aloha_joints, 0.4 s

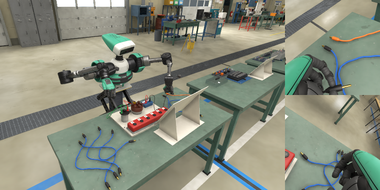R joints 139 83 -102 121 -98 85 -135, 460 -329 290, -2 0 -100, 99 -14 -2, 10, tips 17 29 106, 18 64 108, 7 44 74, -10 40 66, -22 39 59. L joints 120 41 -116 93 100 -109 -148, 494 280 136, 30 25 -92, 90 -39 19, 1, tips 17 -34 107, 20 -55 109, 7 -45 62, -10 -42 56, -22 -42 51. Torso joints 212. Base. Camera 1420 -871 917, -66 57 -48, 64 77 4
[2.089, 0.712, -2.031, 1.627, 1.748, -1.895, -2.584, 0.01, 0.017, -0.034, 0.107, 0.020, -0.055, 0.109, 0.007, -0.045, 0.062, -0.010, -0.042, 0.056, -0.022, -0.042, 0.051, 2.424, 1.451, -1.782, 2.115, -1.705, 1.492, -2.352, 0.10, 0.017, 0.029, 0.106, 0.018, 0.064, 0.108, 0.007, 0.044, 0.074, -0.010, 0.040, 0.066, -0.022, 0.039, 0.059, 0.212, 0.000, 0.000, 0.000]

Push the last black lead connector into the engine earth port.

[2.094, 0.803, -1.882, 1.591, 1.951, -1.807, -2.410, 0.00, 0.018, -0.045, 0.100, 0.021, -0.043, 0.101, 0.007, -0.045, 0.063, -0.011, -0.043, 0.056, -0.021, -0.041, 0.052, 2.425, 1.451, -1.781, 2.115, -1.705, 1.492, -2.352, 0.10, 0.017, 0.030, 0.107, 0.018, 0.065, 0.107, 0.007, 0.044, 0.075, -0.010, 0.040, 0.066, -0.021, 0.039, 0.059, 0.212, 0.000, 0.000, 0.000]
